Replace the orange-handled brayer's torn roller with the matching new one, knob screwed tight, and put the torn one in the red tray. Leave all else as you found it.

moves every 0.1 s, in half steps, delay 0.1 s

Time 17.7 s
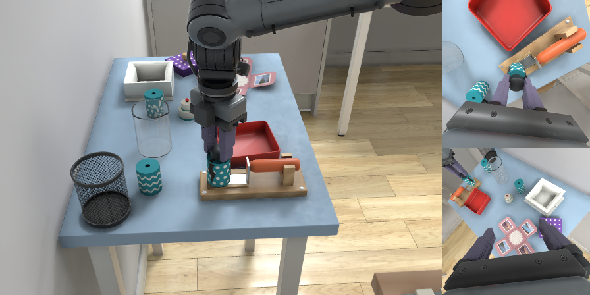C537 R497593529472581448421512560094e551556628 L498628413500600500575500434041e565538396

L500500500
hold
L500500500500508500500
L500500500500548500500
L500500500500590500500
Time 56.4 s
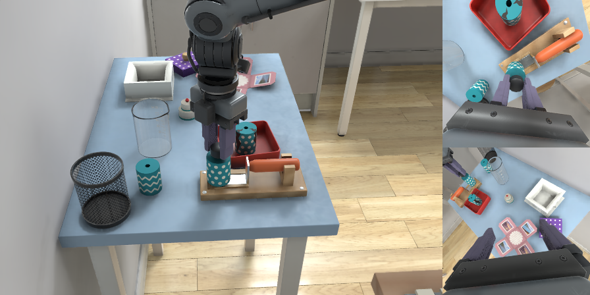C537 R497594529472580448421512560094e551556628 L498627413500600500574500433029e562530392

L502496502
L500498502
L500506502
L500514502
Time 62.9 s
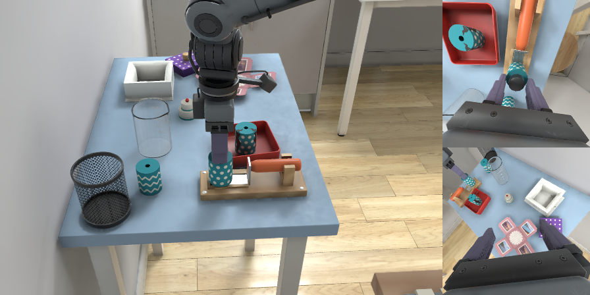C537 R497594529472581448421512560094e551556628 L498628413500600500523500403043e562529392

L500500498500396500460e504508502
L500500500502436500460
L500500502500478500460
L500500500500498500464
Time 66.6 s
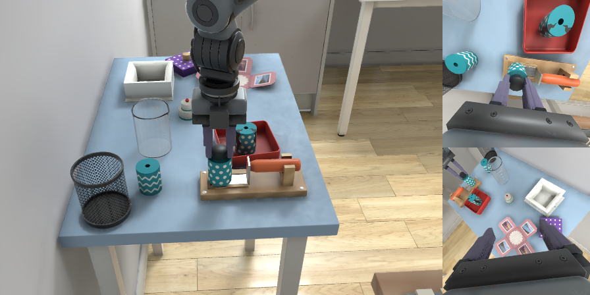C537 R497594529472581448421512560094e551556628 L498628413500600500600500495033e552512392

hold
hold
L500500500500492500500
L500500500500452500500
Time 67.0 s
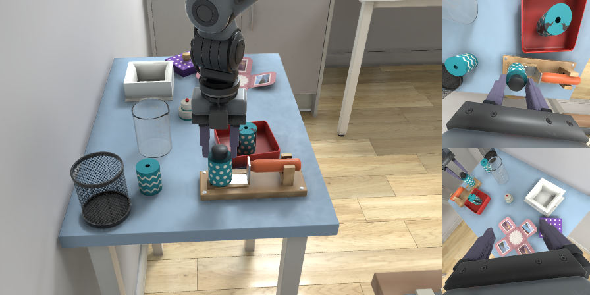C537 R497594529472581448421512560094e551556628 L498628413500600501600500496042e552512392

L500502500500410500500
L500500500500392498500
L500500500500388498500
L500500498498388500500
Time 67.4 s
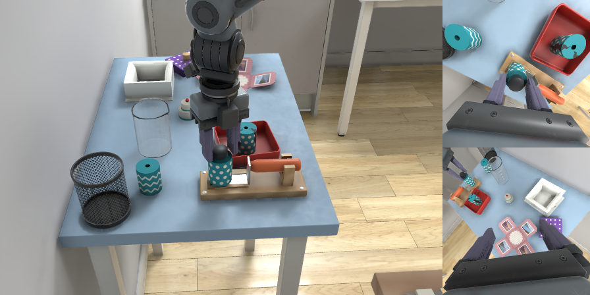C537 R497594529472581448421512560094e551556628 L498628413500600501580499559042e554515392

L500500500500390500500
L500500500500388500500
L498500500500388500500e504508500
L500500502500390500500
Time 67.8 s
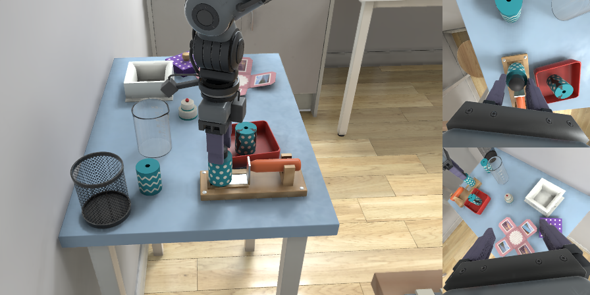C537 R497593529472581448421512560094e551556628 L498628413500600500507500600042e556518391

L500500500500390500500
L502500500500388500500
L500500500500388500500
L500500500500388498500
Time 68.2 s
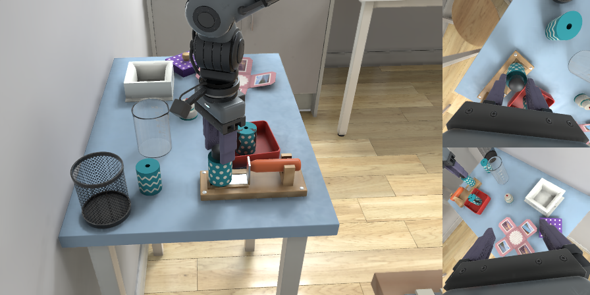C537 R497594529472581448421512560094e551556628 L498628413500600500429499571042e558521391

L500500500500388498500
L500500500500388500500e504508500
L500500500500388500500
L498500500500388500500
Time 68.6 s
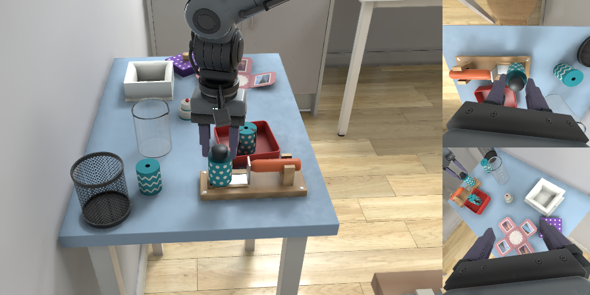C537 R497594529472581448421512560094e551556628 L498628413500600500400500492042e559523391

L500500500500388500500
L500500500500390500500
L500500500500388498500
L500500500500388498500
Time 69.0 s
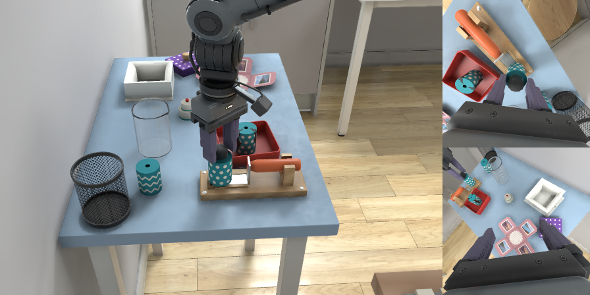C537 R497593529472581448421512560094e551556628 L498628413500600500441500419042e560526392

L500500500500388500500e504508502
L500502500500388500500
L500500500500388500500
L500500500500388500500
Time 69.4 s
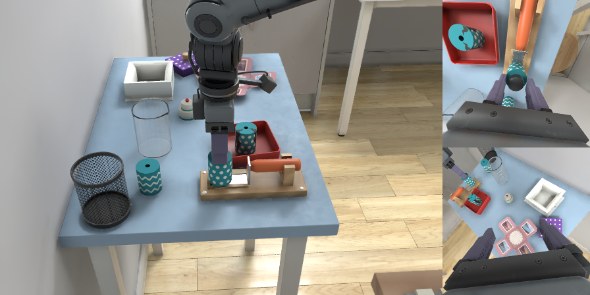C537 R497593529472581448421512560094e551556628 L498628413500600500523500403042e562529392

L500500500500396500460
L500500500500436500460
L500500500500478500460
hold
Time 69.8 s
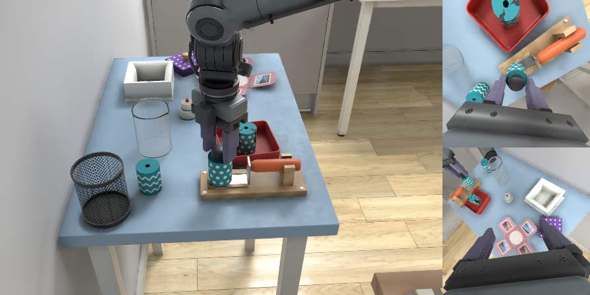C537 R497594529472581448421512560094e551556628 L498628413500600500575500433035e563531393

L500500500500502500469
hold
L500500500500500500500
hold
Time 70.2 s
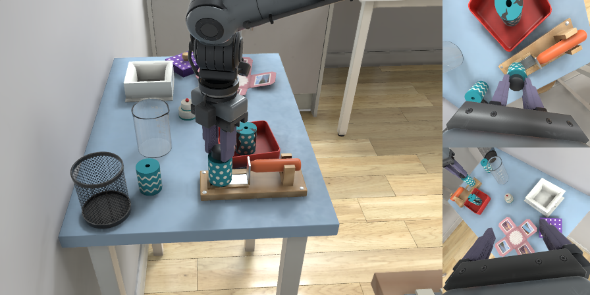C537 R497594529472581448421512560094e551556628 L498628413500600500575500433030e563531393

hold
L500500500500548500500
L500500500500596500500e492484496
L502500500500610500500
L502500500500612500500
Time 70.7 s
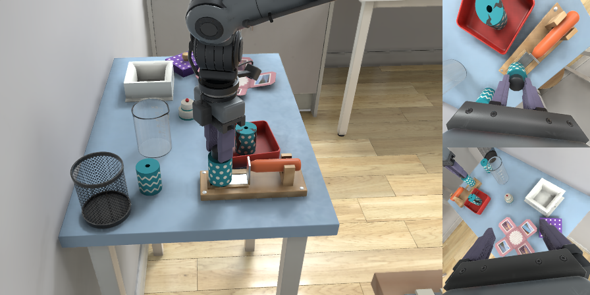C537 R497593529472581448421512560094e551556628 L498628413500600500536500407030e562528392

L500500500500612500500
L500500500500612500500
L500500500500612500500
L500500500500612500500e492480496
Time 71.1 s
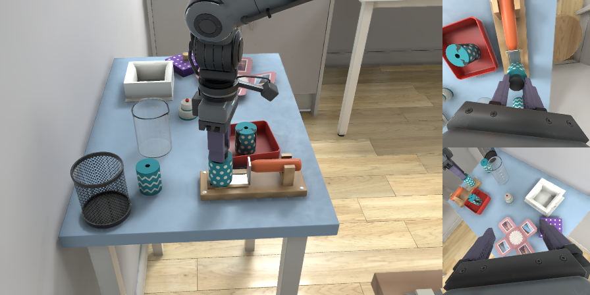C537 R497594529472581448421512560094e551556628 L498628413500600501453501412030e560526392

L500500500500612500500
L500502500500612500500
L500500500500612502500
L500500500500612502500
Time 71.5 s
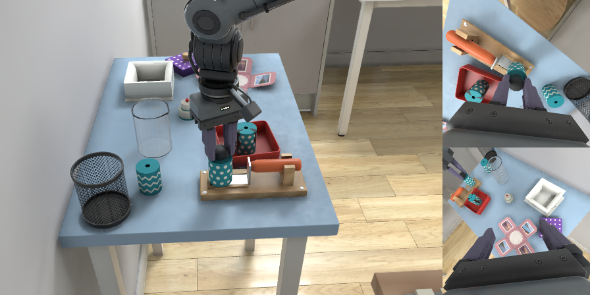C537 R497594529472581448421512560094e551556628 L498628413500600500402500478030e559523391

L500502500500610500500
L498502500500612500500
L498500500500612502500
L500502500500612502500e490482498
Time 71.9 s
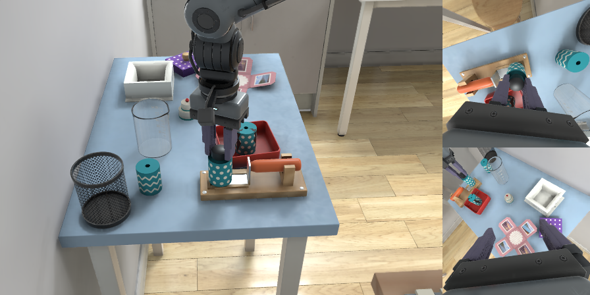C537 R497594529472581448421512560094e551556628 L498628413500600500420500560030e557521391

L500500500500612500500
L500500500500610500500
L500500500500612500500
L500500500500612500500
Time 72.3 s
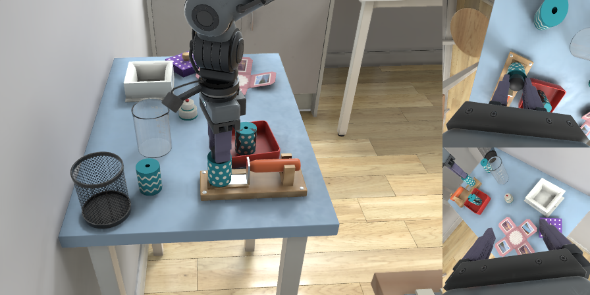C537 R497594529472581448421512560094e551556628 L498628413500600500493500600030e555517391

L500500500500612500500
L500500502500612500500
L500500502500612500500
L500500500500612500500e490484502
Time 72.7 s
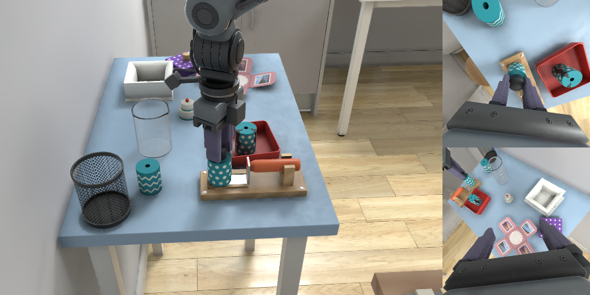C537 R497593529472581448421512560094e551556628 L498628413500600500571500570030e554515391

L500500500502612500500
L500502500500604500512
L500500500500564500500
hold
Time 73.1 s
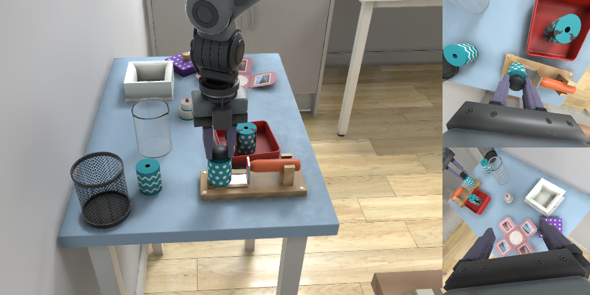C537 R497594529472581448421512560094e551556628 L498628413500600500600500499030e552512392

hold
hold
L500500500500500500500
L500500500500492500500
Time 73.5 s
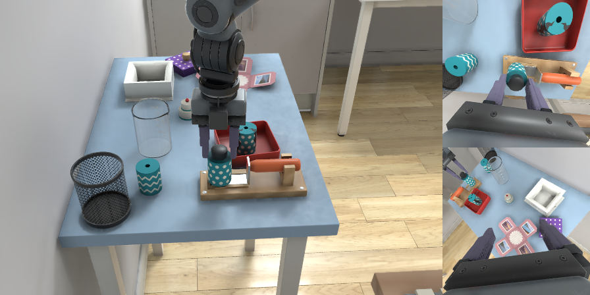C537 R497594529472581448421512560094e551556628 L498628413500600500600500495042e552512392

L500500500500452498500
L500500500500410498500
L500500500500392500500
L502500500500388500500e506508498
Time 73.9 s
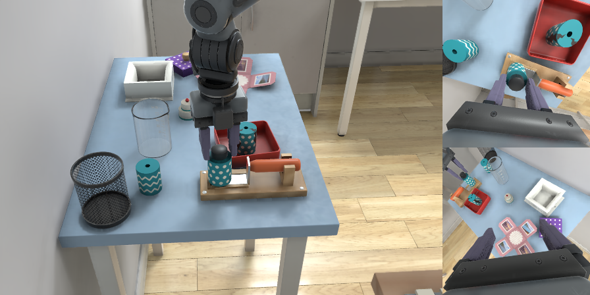C537 R497593529472581448421512560094e551556628 L498628413500600500591499541042e553515392

L502500500500388500500
L498500500500388500500
L500502500500388500500
L500500500500388500500
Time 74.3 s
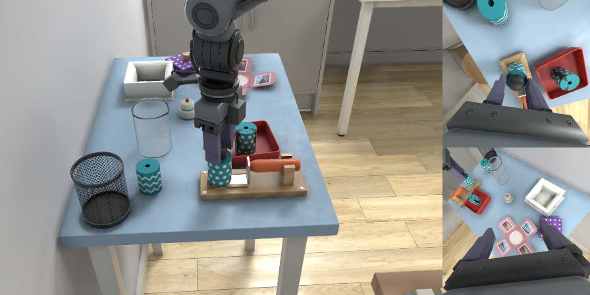C537 R497593529472581448421512560094e551556628 L498628413500600501528499596042e555517391

L500500500500390500500
L500500500500388500500
L500500500500388498500
L500500500500388498500
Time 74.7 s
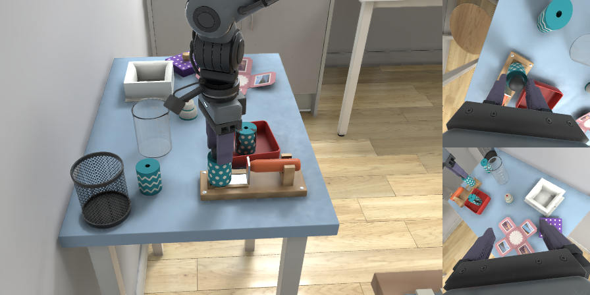C537 R497593529472581448421512560094e551556628 L498628413500600501446499584042e557520391

L500500500500388500500e504506500
L500500500500388500500
L500500500500388500500
L500502500500388500500
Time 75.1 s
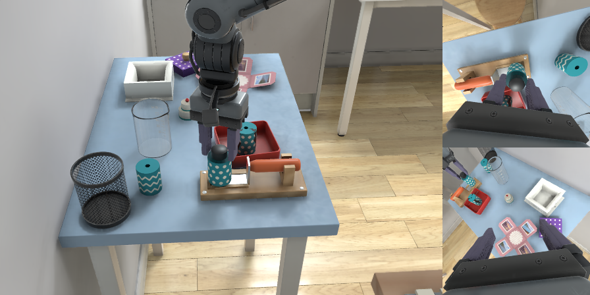C537 R497593529472581448421512560094e551556628 L498628413500600501401500513042e558523391

L500500500500390498500
L500500500500390498500
L500500502500388500500
L500500502500388500500
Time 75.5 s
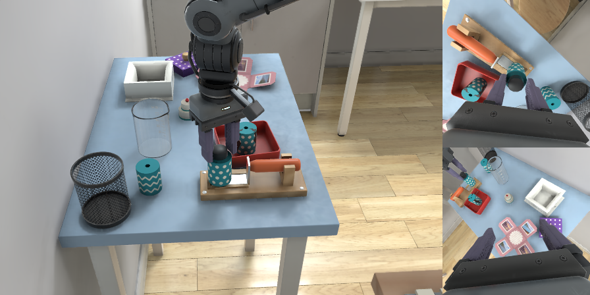C537 R497593529472581448421512560094e551556628 L498629413500600500425500434042e560526392

L500500500500388500500e502508502
L500500500500388500500
L500500498500388500500
L500500500500388498500
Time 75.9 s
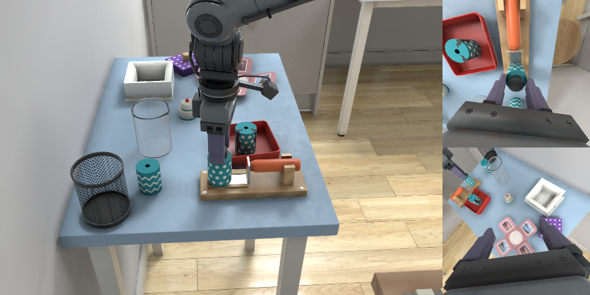C537 R497593529472581448421512560094e551556628 L498628413500600500502500400042e561528392

L500500500500388500500
L500500500500396500460
L502500500500436500460
L500500500500478500460
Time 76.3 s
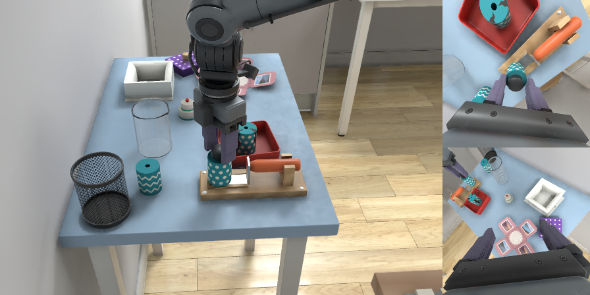C537 R497594529472581448421512560094e551556628 L498628413500600500572500431042e563531393

hold
hold
L500500500500502500466
hold
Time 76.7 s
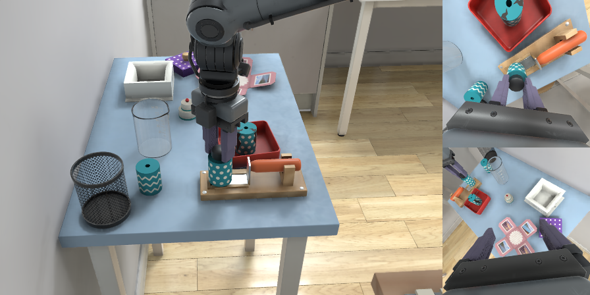C537 R497593529472581448421512560094e551556628 L498628413500600500575500434031e563531393

hold
L500500500500548500500e494486496
L500500500500596500500
L500500500500610500500
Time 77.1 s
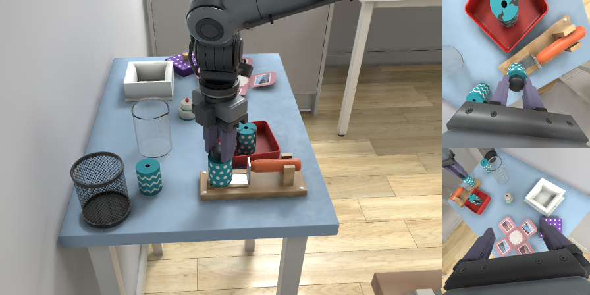C537 R497593529472581448421512560094e551556628 L498628413500600500555500416031e562529392

L500500500500610500500
L500500500500612500500
L500500500500612500500
L500500500500612500500
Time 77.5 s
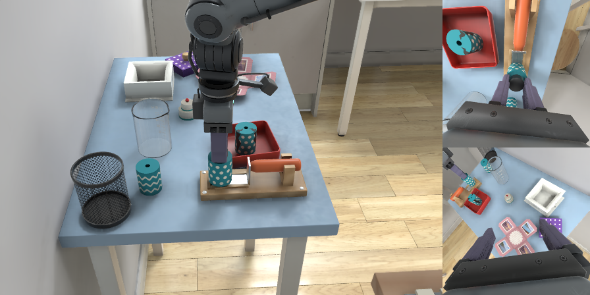C537 R497594529472581448421512560094e551556628 L498629413500600500473500404031e560527392

L500500500500612500500
L500500500500612500500e492482496
L500500500500612500500
L500500500500612500500
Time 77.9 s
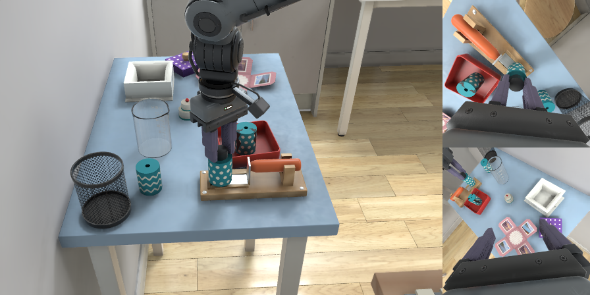C537 R497594529472581448421512560094e551556628 L498629413500600500409500458031e559524391

L500500500500604500500
L500500500500566500500
L500500500500526500500
hold
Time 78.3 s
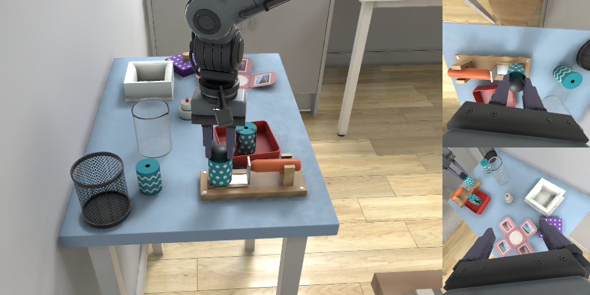C537 R497593529472581448421512560094e551556628 L498629413500600500401500513030e558522391

hold
hold
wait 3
L502502500502508500525
hold
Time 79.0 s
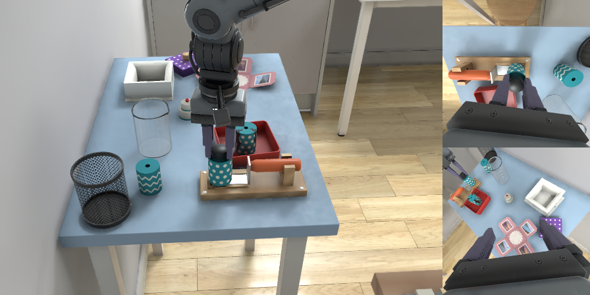C537 R497593529472581448421512560094e551556628 L498629413500600500401500514030e558522391

L502502500500508500500
hold
hold
L500500500
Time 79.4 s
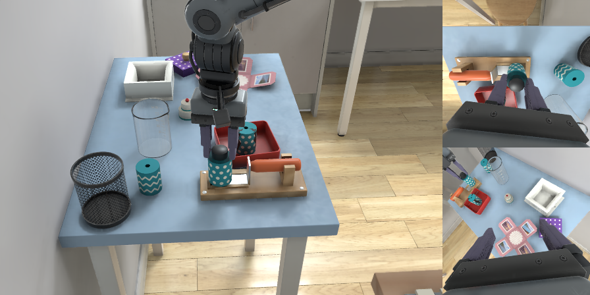C537 R497594529472581448421512560094e551556628 L499629413500600500401500516053e558523391

hold
hold
L500488500500500500500
L500464500500498500500
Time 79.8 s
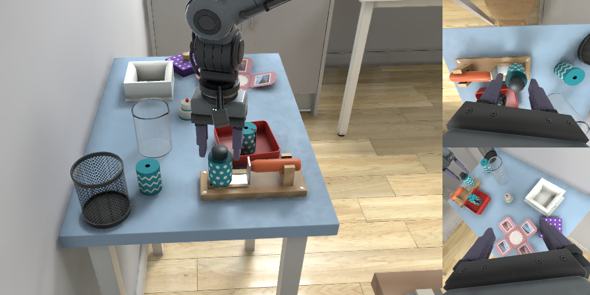C537 R497594529472581448421512560094e551556628 L499628413500600500401500517055e558522391

L500452500498492504500
L500454500496482510500
L504462502494474514500
L504466502494472516500
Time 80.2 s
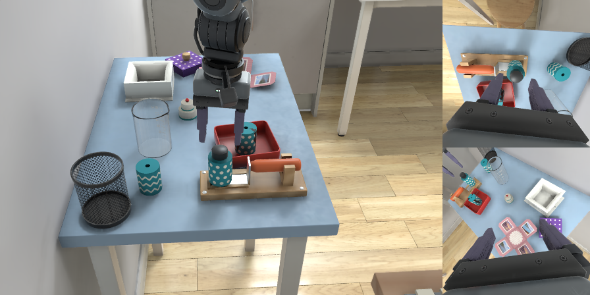C537 R497593529472581448421512560094e551556628 L499618413493600497400494505055e564518387

L506468504494472516500
L508468504496472516500
L512468506499472518500
L514468506498474516500
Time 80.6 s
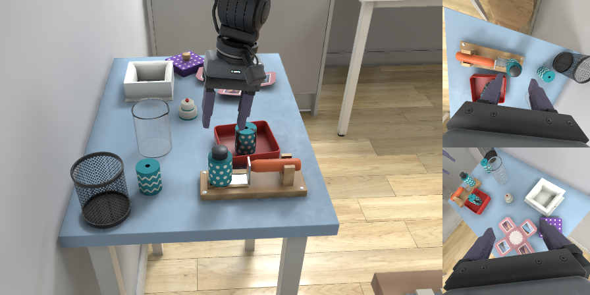C537 R497593529472581448421512560094e551556628 L501610414481598491403480483055e571514383

L512476506498482512500
L504488504498492506500
hold
hold
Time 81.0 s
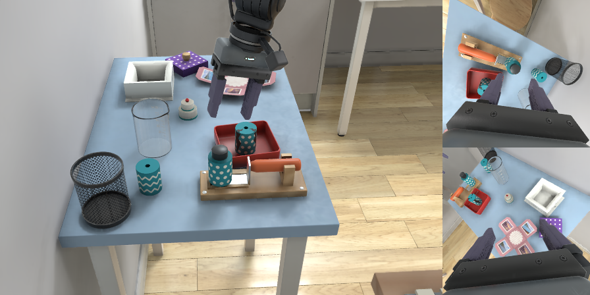C537 R497594529472581448421512560094e551556628 L502607415477597488406475475055e574512382

hold
hold
hold
hold
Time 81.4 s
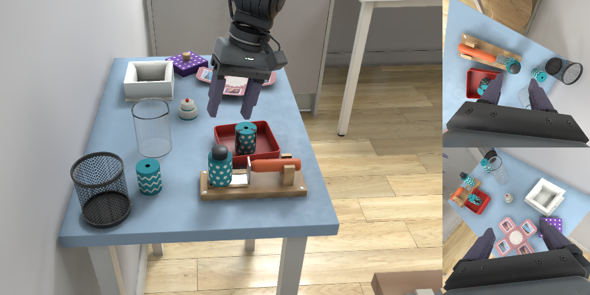C537 R497593529472581448421512560094e551556628 L502607415477597489406475476055e573512382

hold
hold
hold
hold
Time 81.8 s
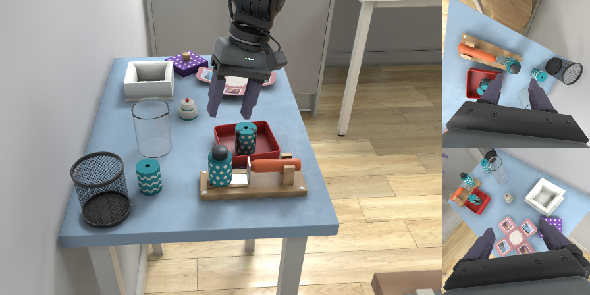C537 R497593529472581448421512560094e551556628 L502607415477597489406475476055e573512382

done
